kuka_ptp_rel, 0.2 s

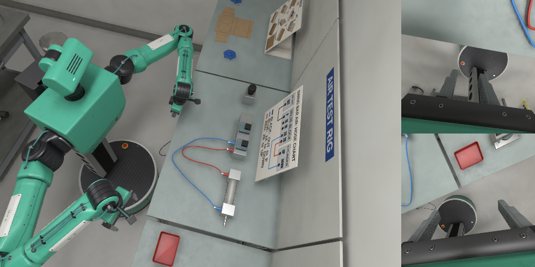R joints 107 60 -76 122 106 -106 64, 461 -277 1205, 14 1 -99, 1 -100 -1, 110. L joints 70 75 -73 140 96 -95 78, 330 298 990, -19 -5 -98, 24 -97 0, 40. Torso joints 656. Base. Camera 720 -339 2177, -16 44 -89, 88 46 7

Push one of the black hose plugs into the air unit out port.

R: PTP_REL {A1 0.04, A2 0.01, A3 0.02, A4 0.06, A5 0.04, A6 -0.02, A7 0.06}
L: PTP_REL {A1 -0.12, A2 0.64, A3 0.11, A4 0.70, A5 0.28, A6 0.12, A7 0.09}
L: GRIP(35.4)
